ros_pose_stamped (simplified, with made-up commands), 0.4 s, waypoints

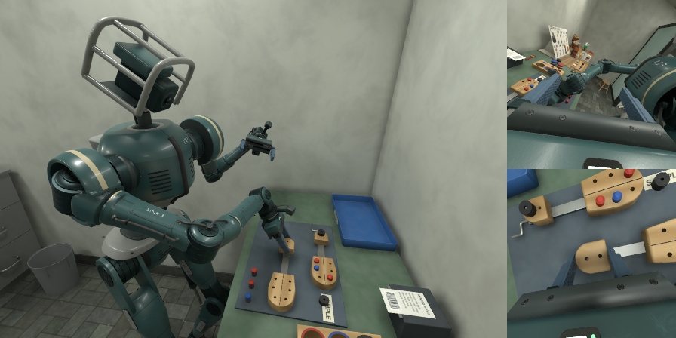R 416 207 66, 48 13 -87, 27 -96 0, 55. L 236 315 348, 42 -91 -7, -86 -42 27, 110. Base. Camera 645 -484 678, -43 81 -40, 88 47 0
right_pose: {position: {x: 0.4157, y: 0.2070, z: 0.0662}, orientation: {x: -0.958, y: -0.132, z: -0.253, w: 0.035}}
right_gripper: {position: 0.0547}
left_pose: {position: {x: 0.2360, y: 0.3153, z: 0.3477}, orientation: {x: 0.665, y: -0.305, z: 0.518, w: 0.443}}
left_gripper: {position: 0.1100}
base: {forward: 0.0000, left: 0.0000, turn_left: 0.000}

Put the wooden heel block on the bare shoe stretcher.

right_pose: {position: {x: 0.4156, y: 0.2071, z: 0.0464}, orientation: {x: -0.958, y: -0.132, z: -0.253, w: 0.035}}
right_gripper: {position: 0.0449}
base: {forward: -0.0001, left: 0.0000, turn_left: 0.000}
